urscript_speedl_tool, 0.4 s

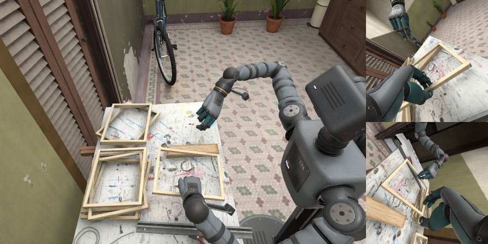R 56 696 672, -60 80 -3, -13 -13 -98, 32, tips 15 24 124, 24 70 126, 6 70 125, -10 40 66, -21 39 60. L 7 803 417, -18 97 18, -5 17 -98, 6, tips 15 -36 124, 24 -57 126, 6 -58 126, -10 -41 58, -21 -40 53. Camera 896, -2 72 70, 100 2 0

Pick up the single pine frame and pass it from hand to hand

speedl(in_tool([0.000, 0.000, 0.000, 0.00, 0.00, 0.00]), a=5) # right
rq_move(171) # right
set_thumb([0.000, 0.000, 0.000]) # right
set_index([0.000, 0.000, 0.000]) # right
set_middle([0.000, 0.000, 0.000]) # right
set_ring([0.000, 0.000, 0.000]) # right
set_little([0.000, 0.000, 0.000]) # right
speedl(in_tool([-0.052, -0.099, -0.078, 0.09, -0.59, 0.36]), a=5) # left
rq_move(255) # left
set_thumb([0.000, 0.000, 0.000]) # left
set_index([0.000, 0.000, 0.000]) # left
set_middle([0.000, 0.000, 0.000]) # left
set_ring([-0.002, -0.002, -0.005]) # left
set_little([0.000, -0.001, -0.003]) # left
